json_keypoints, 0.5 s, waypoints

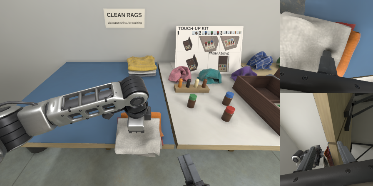R 369 -144 41, 87 27 42, 44 0 -90, 56. L 469 8 84, 30 -4 -95, 95 0 30, 0. Base. Head 0 35. Camera 128 0 473, 82 0 -57, 0 -100 0
{"right": {"points": [265.4, -176.9, -9.9, 352.7, -144.4, 74.9, 385.9, -144.2, 6.2]}, "left": {"points": [433.7, 11.7, 198.5, 478.9, 7.5, 87.0, 459.8, 7.6, 81.1]}, "base": [0.0, 0.0, 0.000], "head": [0.002, 0.611]}

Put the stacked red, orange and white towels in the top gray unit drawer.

{"right": {"points": [265.5, -176.9, -9.8, 352.8, -144.3, 74.9, 386.0, -144.1, 6.2]}, "left": {"points": [411.2, 11.1, 197.7, 452.7, 7.6, 84.7, 433.3, 7.7, 79.4]}, "head": [0.000, 0.617]}
